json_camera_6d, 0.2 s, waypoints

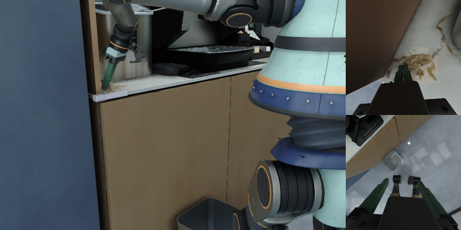R 328 -328 1150, 1 96 28, 100 -1 -1, 80. L -232 -102 1100, -39 84 38, 29 -28 91, 2. Camera 1079, -1 -96 -28
{"right": {"position": [0.328, -0.328, 1.150], "rotation": [0.008, -0.284, 0.959, 1.000, -0.010, -0.011], "gripper": 0.080}, "left": {"position": [-0.232, -0.102, 1.100], "rotation": [-0.875, -0.466, 0.134, 0.290, -0.281, 0.915], "gripper": 0.002}}

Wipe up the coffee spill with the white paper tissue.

{"right": {"position": [0.328, -0.328, 1.150], "rotation": [0.008, -0.284, 0.959, 1.000, -0.010, -0.011], "gripper": 0.080}, "left": {"position": [-0.225, -0.102, 1.099], "rotation": [-0.875, -0.465, 0.134, 0.290, -0.282, 0.915], "gripper": 0.005}}
